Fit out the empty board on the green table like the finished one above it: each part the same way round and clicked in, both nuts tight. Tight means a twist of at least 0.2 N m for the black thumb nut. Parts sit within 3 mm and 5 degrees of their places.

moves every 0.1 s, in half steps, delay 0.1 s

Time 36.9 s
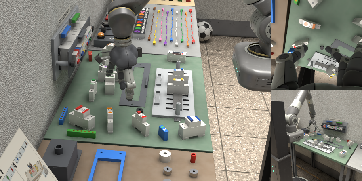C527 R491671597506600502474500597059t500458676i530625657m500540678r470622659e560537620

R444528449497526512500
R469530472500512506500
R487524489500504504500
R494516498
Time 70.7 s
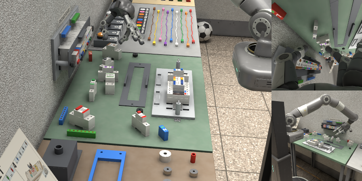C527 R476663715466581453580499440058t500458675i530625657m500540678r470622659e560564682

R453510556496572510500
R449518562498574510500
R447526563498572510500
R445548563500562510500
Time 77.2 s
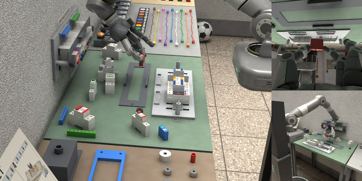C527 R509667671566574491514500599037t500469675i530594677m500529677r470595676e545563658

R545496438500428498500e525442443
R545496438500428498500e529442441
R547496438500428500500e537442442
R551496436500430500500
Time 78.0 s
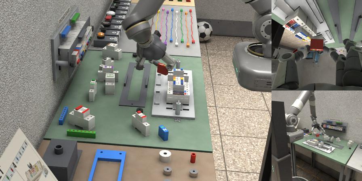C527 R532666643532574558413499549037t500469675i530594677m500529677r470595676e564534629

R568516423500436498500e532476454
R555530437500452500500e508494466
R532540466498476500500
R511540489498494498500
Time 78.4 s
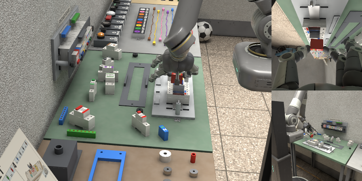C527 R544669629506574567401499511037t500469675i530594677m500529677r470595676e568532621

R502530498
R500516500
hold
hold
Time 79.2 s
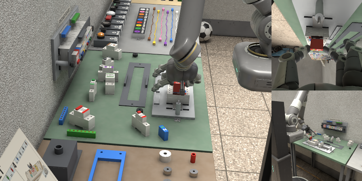C527 R545676627505574567400500508037t500469675i530594677m500529677r470595676e562536620

R500510502
R500510500
R500512500
R500516500
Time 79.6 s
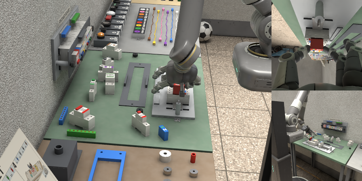C527 R545678628505574567400500508037t500469675i530594677m500529677r470595676e560537620

R500520500
R500522502
R500524504
R500528506
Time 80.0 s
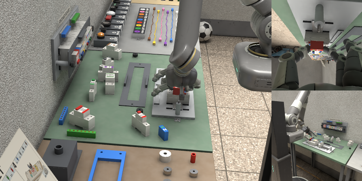C527 R545681628505574567400500508037t500469675i530594677m500529677r470595676e557540619

R500528508
hold
hold
R498508504
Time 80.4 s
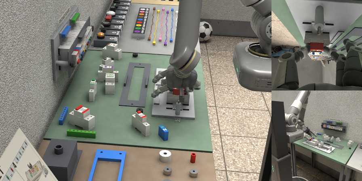C527 R545683628505574567400499508036t500469674i530594677m500529677r470595676e556541618

R498498500
R498496500
R500498500
hold
hold
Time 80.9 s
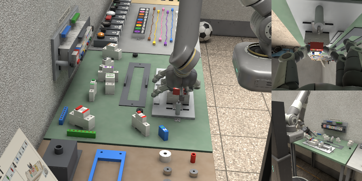C527 R545682628505574567400500508037t500469675i530594677m500529677r470595676e557540619

hold
Rt500524491m500463484
Rt500508498m500486497
Rt500499500m500501500
Rt500498500m500502500
Rt500497500m500503500
Rt500497500m500503500
Rt500495500i500515492m500505500r500514492
Rt500496500i500517491r500520489
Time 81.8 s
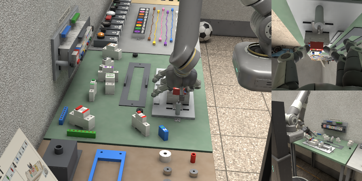C527 R545682628505574567400500508044t500465675i530594677m500533678r470595676e557540619

Ri500517490r500520488
Ri500515489r500516489
R500496500t500499501i500513490r500511492
R500480500i500510492r500507494
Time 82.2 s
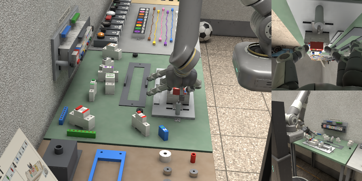C527 R545682628505574567400500508052t500461675i530617663m500537678r470619662e557540619

R494464498500498500500t500497500m500503500r500503497
R471454487496484500500t500497500i500502498r500503498
R441454473490468500500r500503497
R426468464486450499500r500503497e543470512
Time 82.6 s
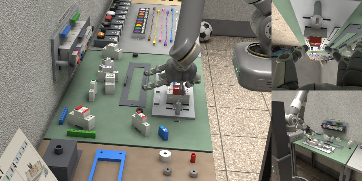C527 R540674625499576565400500499057t500459676i530624658m500539678r470623659e567532620

R418484464484436497500
R420494466482430495500
R426498466482428493500
R429498468483428489500
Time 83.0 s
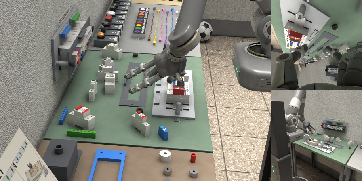C527 R524670618477583551409500458058t500458676i530624657m500539678r470624657e573529623

R431498473485430487500
R437498477487434487500
R441498477489438485500
R445500479491444486500e486512549
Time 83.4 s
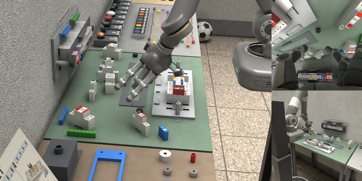C527 R507670610465591523448501415058t500458676i530624657m500539678r470624657e577527631

R449500481493448488500e477520557
R453500482495450488500e471528565
R453500482497452488500e463536568
R451500482497452486500
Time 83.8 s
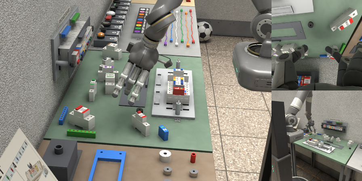C527 R497670606468595507481501402058t500458676i530624657m500539678r470624657e572531641

R451500480499452486500
R449500479501450486500
R445500475503446486500
R441500473505444486500
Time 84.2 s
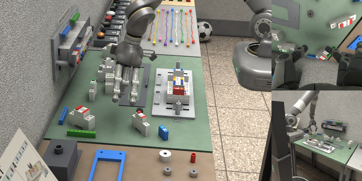C527 R486669601478598496519501402058t500458676i530624657m500539678r470624657e562542653

R435500471507442486500
R430500466509440486500
R422504464511440489500
R418510462511440489500
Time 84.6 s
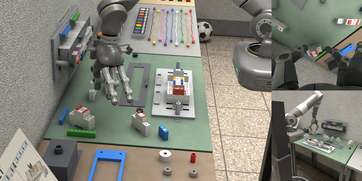C527 R472669595492600494560500420058t500458676i530624657m500539678r470624657e547556653

R430520466510452493500
R449528475508472496500
R471526487504488500500
R488518495
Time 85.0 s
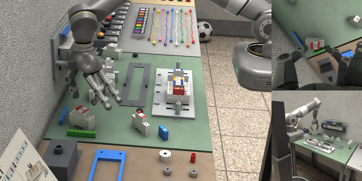C527 R457674587501600500584499445058t500458676i530624657m500539678r470624657e534571639

R496510502
hold
R500500500
hold
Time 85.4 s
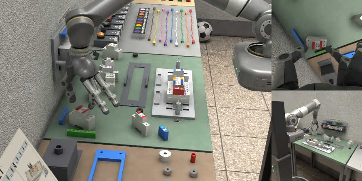C527 R456676587500600500585500447058t500458676i530624657m500539678r470624657e533574638

hold
R500512500500498500500e498510506
R500528500e492520506
R500536500
R500532500t500501500
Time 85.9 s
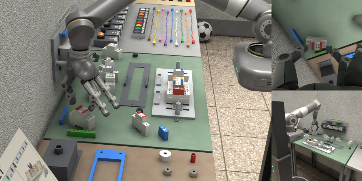C527 R456679587500600500585500447058t500458676i530624657m500539678r470624657e532576639

R500524500t500505500m500496500
R500512500
Rt500501500m500500501
Rt500509498i500497502m500487497r500497502
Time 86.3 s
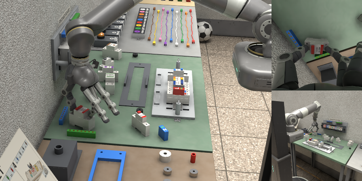C527 R456685587500600500585500447053t500461676i530624657m500537678r470624657e531578638

Rt500504500i500501500m500496500r500501500
Rt500504500i500501499m500496500r500501499
Rt500500501m500500501
Rt500513497i500496503m500479494r500496503
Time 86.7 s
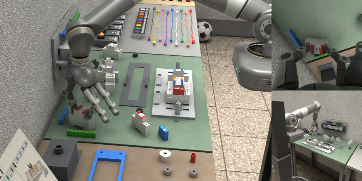C527 R456685587500600500585500447043t500465676i530624657m500531678r470624657e531578639

Rt500525491i500493506m500462484r500493506
Rt500532487i500492506m500455477r500492506
R500498500i500492506m500457478r500492506
R500490500t500532487i500492506m500454477r500492506
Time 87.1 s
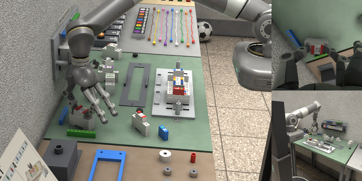C527 R456685587500600500585500447037t500468675i530616664m500528677r470616664e531578639

R500480500i500492505r500492505
R500468500t500532488i500492505r500492505
R500464500i500492505r500492505
R500472500i500492504r500492504
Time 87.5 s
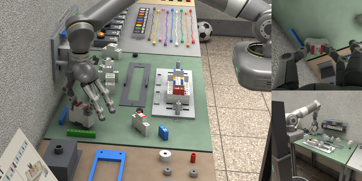C527 R456680587500600500585500447037t500468675i530607669m500528677r470607669e532576638

R500486500i500492504r500492504
R500494500i500493504r500493504
hold
Ri500496503r500495503
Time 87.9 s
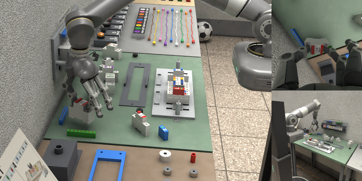C527 R456677587500600500585500447037t500468675i530598674m500528677r470598674e533574638

hold
R502494500
R506478502
R518462507500506500500
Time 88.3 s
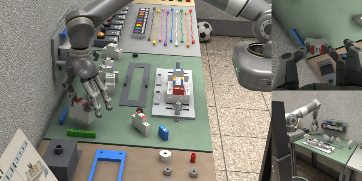C527 R456675587500600500585500447037t500468675i530595677m500528677r470595676e533573639

R547450518500524500500
R575446528500544500500e552430547
R589460532500558500500
R589476532500568498500
